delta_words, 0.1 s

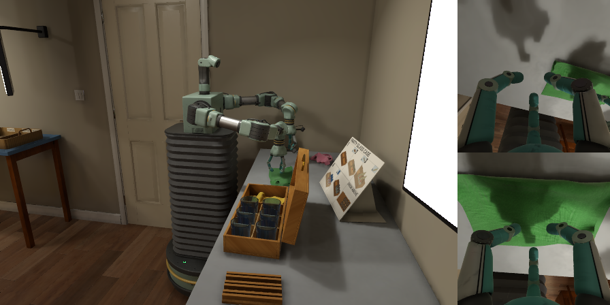R 278 628 1696, 0 100 0, -59 0 -80, 50, tips 0 -33 147, 29 16 146, -29 16 147. L 367 550 1880, 0 100 -1, 61 0 -79, 41, tips 0 28 147, 25 -14 146, -25 -14 147. Base. Camera 670, 0 29 96, 100 1 0

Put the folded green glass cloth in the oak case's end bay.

R right 0 open 13t500500500i500500500m482511502 L right 0 tipaway 0 close 1t500500500i500500500m500500500 B500500500
